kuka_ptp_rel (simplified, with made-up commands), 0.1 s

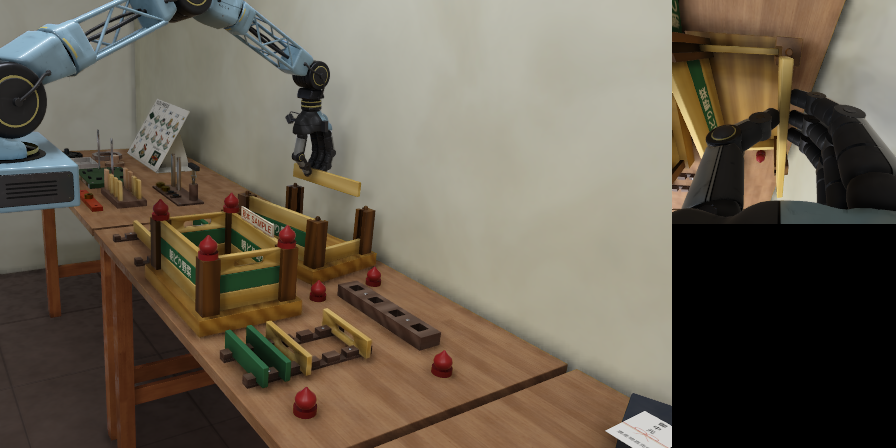R joints -24 60 -16 60 15 57 -2, 926 245 246, 9 1 -100, 98 18 9, 7, tips 0 -16 175, 30 14 178, 0 14 178, -30 14 178. Torso joints 666. Base. Camera -97 -1284 648, 57 77 -30, 82 -57 7

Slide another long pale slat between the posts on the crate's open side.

PTP_REL {A1 0.28, A2 0.68, A3 0.11, A4 -0.63, A5 0.03, A6 -0.05, A7 -0.10}
GRIP(0.0)
